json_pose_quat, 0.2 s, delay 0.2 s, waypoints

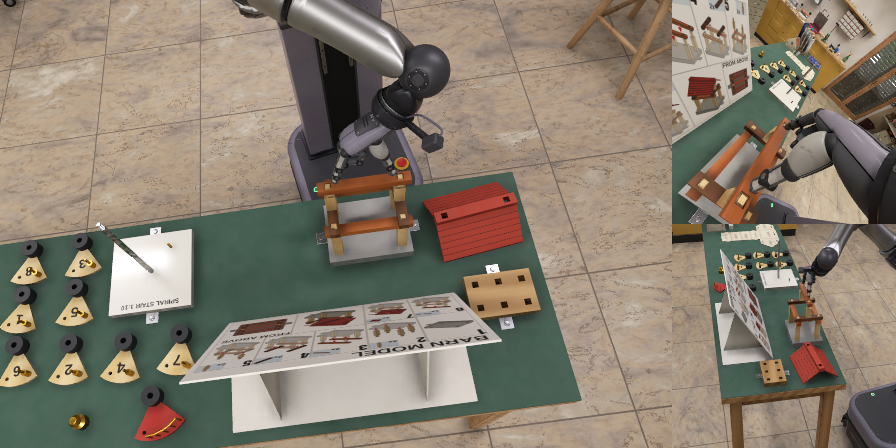R 516 -97 222, 17 -2 -98, -18 -98 -1, 56, tips 13 -7 104, 13 86 105, 5 37 62, -8 34 55. Base. Camera 946 -204 958, -44 5 -90, 29 95 -9
{"arm": {"position": [0.516, -0.097, 0.222], "rotation": [0.004, 0.992, -0.090, 0.087], "gripper": 0.056, "thumb": [0.013, -0.007, 0.104], "index": [0.013, 0.086, 0.105], "middle": [0.005, 0.037, 0.062], "ring": [-0.008, 0.034, 0.055]}, "base": [0.000, 0.000, 0.000]}

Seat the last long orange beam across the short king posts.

{"arm": {"position": [0.516, -0.097, 0.212], "rotation": [0.004, 0.992, -0.092, 0.087], "gripper": 0.055, "thumb": [0.013, -0.007, 0.105], "index": [0.013, 0.085, 0.106], "ring": [-0.008, 0.035, 0.055]}}
